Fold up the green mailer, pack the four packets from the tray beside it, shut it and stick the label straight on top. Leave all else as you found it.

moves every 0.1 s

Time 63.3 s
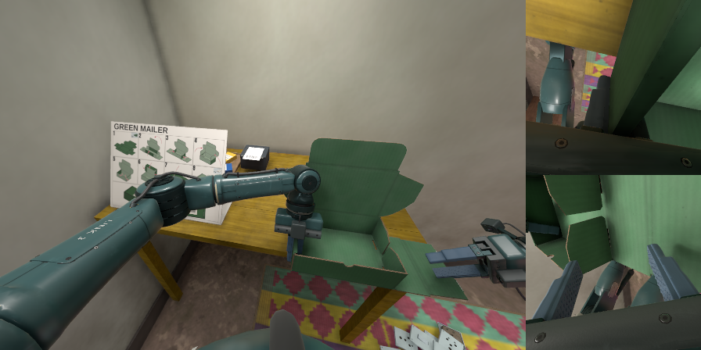C535 R597604299423560521561579496068e629566215 L519614310492592461598500482009e450562313

R524502478502508502500e486523470
R535504471502513503500
R539511468502516504500
R536520469503516504500
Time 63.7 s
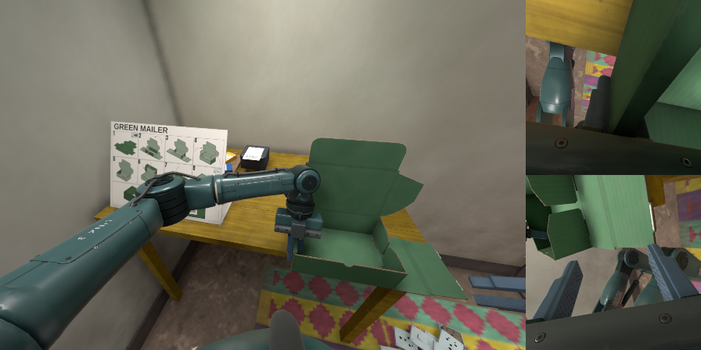C535 R611607286426555538555583487068e621576200 L518614310492592461598500482009e450562313

R526533475503515504500
R514546483503515504500e475521479
R503553494502511503500
R495554504501505501500
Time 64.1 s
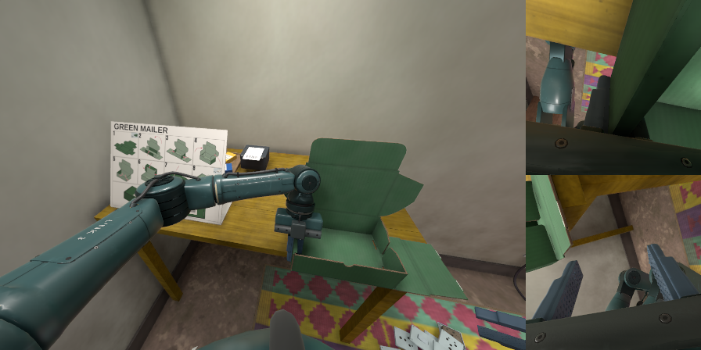C535 R616628280431549553547586481068e610586191 L518614310492592461598500482009e450562313

R494539507
R497517504
hold
hold
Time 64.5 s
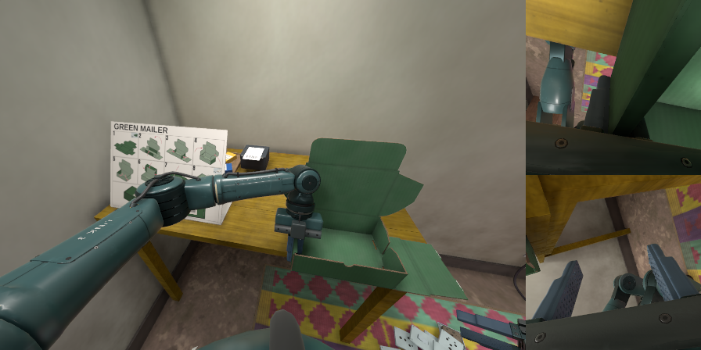C535 R614635282432550553547586481068e609590194 L519614310492592461598500482009e450562313

R500499500
hold
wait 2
R500499500
hold
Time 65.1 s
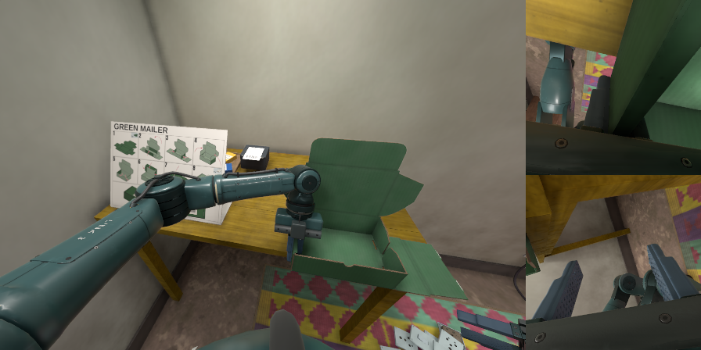C535 R614635282432550553547586481068e609590194 L519614310492592461598500482009e450562313

hold
R499501503
R493504517500501500500
R488503530
